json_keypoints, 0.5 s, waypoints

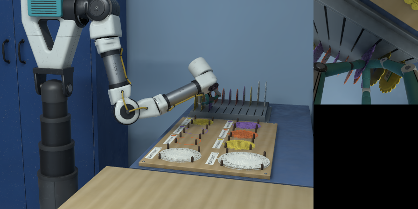R 452 -541 859, 79 0 -61, 1 100 0, 0, tips 0 -7 199, 5 4 199, -4 4 199. Base. Camera -1578 -878 1300, 94 27 -22, 28 -96 0
{"arm": {"points": [357.0, -540.5, 932.5, 452.0, -551.1, 859.2, 452.1, -530.6, 859.3], "thumb": [0.0, -7.3, 199.1], "index": [5.3, 4.0, 199.0], "middle": [-4.5, 3.9, 199.2]}, "base": [0.0, 0.0, 0.000]}

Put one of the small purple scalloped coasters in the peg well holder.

{"arm": {"points": [336.3, -540.0, 974.7, 431.4, -550.4, 901.5, 431.5, -530.4, 901.6], "thumb": [0.0, 2.6, 195.6], "index": [-5.8, -3.8, 194.1], "middle": [7.8, -4.1, 193.5]}}
